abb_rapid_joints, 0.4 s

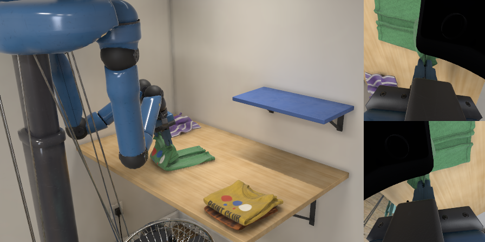R joints -36 1 120 -11 -113 -43, 399 -31 131, 22 -6 -97, 94 -27 23, 3. L joints -21 -1 122 -1 -108 -85, 433 87 130, 22 -7 -97, -94 26 -23, 6. Torso joints 673. Base. Camera -615 -1298 815, 61 71 -34, 75 -66 -4
T_ROB_R: MoveAbsJ [-36.4,1.1,120.2,-11.3,-112.6,-43.0], vmax, fine, tool0;
T_ROB_R: g_MoveTo 3.4;
T_ROB_L: MoveAbsJ [-20.7,-0.6,121.9,-1.0,-107.8,-85.4], vmax, fine, tool0;
T_ROB_L: g_MoveTo 5.9;
Set_torso [673.2];
Set_base [0.0,0.0,0.0];

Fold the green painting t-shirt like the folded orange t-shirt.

T_ROB_R: MoveAbsJ [-28.1,7.0,110.4,-7.6,-109.7,-48.7], vmax, fine, tool0;
T_ROB_R: g_MoveTo 0.3;
T_ROB_L: MoveAbsJ [-20.0,8.8,108.0,-0.6,-106.4,-86.5], vmax, fine, tool0;
T_ROB_L: g_MoveTo 7.4;
